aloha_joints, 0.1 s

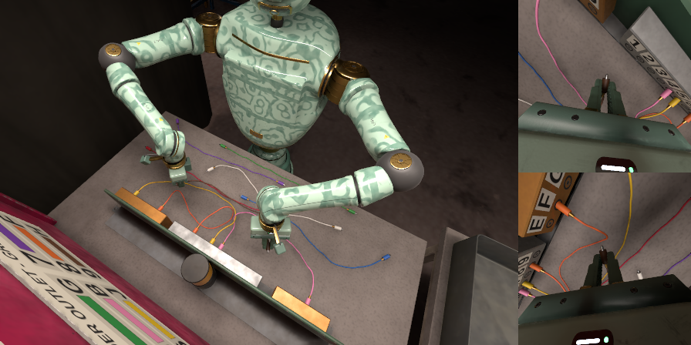R joints 100 27 -114 102 -120 83 -88, 466 -125 102, 9 -6 -99, -65 -76 -1, 12. L joints 102 44 -117 105 -129 80 -109, 501 250 102, 21 12 -97, 48 -88 -1, 11. Torso joints 372. Base. Camera 692 297 842, -47 -23 -85, -50 86 4
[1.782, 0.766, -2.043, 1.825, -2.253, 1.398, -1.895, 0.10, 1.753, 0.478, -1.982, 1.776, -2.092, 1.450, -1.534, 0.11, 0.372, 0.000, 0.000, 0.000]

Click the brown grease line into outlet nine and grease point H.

[1.761, 0.625, -2.015, 1.779, -2.238, 1.397, -1.904, 0.00, 1.770, 0.520, -2.007, 1.750, -2.062, 1.407, -1.735, 0.00, 0.372, 0.000, 0.000, 0.000]
